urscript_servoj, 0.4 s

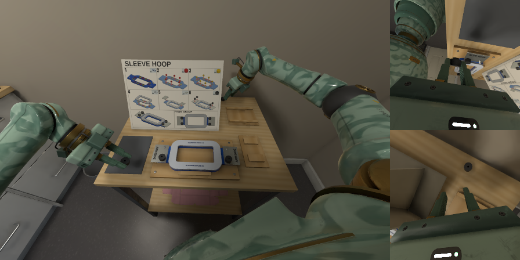R joints 77 61 -64 80 -125 85 157, 606 -428 91, 37 12 -92, 25 -97 -2, 40. L joints 63 34 -50 101 138 -116 157, 431 88 102, -33 -53 -78, 85 -52 0, 24. Torso joints 290. Base. Head -24 48. Camera 157 -32 473, 60 -27 -75, -41 -91 0
servoj([1.3501, 1.0692, -1.1158, 1.3896, -2.1818, 1.4781, 2.7355]) # right
rq_move(163) # right
servoj([1.1054, 0.5957, -0.8744, 1.7694, 2.4034, -2.0217, 2.7464]) # left
rq_move(200) # left
set_torso([0.290])
set_base([0.000, 0.000, 0.0000])
set_head([-0.4253, 0.8455])

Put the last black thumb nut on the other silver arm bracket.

servoj([1.3558, 0.8558, -1.0794, 1.0006, -2.2342, 1.3045, 2.7943]) # right
servoj([1.1703, 0.2517, -0.8889, 1.3123, 2.4534, -2.0715, 2.5474]) # left
rq_move(222) # left
set_torso([0.291])
set_base([0.000, 0.000, 0.0001])
